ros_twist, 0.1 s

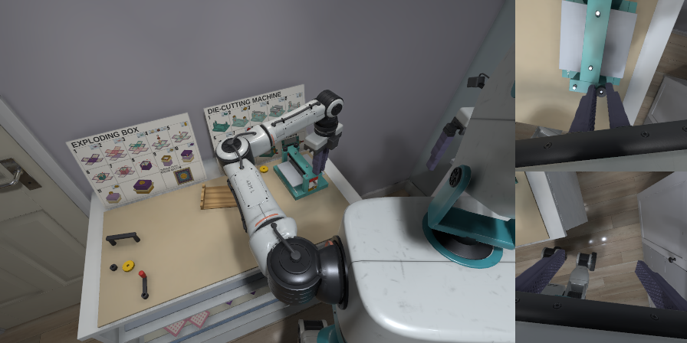R 380 -221 256, 0 0 -100, 2 -100 0, 128. L 499 119 119, 0 0 -100, 70 -71 0, 18. Base. Camera -136 272 784, 68 6 -73, 3 -100 -6

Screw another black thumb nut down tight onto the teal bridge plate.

right_twist: {linear: {x: 0.000, y: 0.000, z: 0.000}, angular: {x: 0.00, y: 0.00, z: 0.00}}
right_gripper: {position: 0.128}
left_twist: {linear: {x: 0.000, y: 0.000, z: 0.000}, angular: {x: 0.00, y: 0.00, z: -1.97}}
left_gripper: {position: 0.000}
cmd_vel: {linear: {x: 0.000, y: 0.000}, angular: {z: 0.00}}
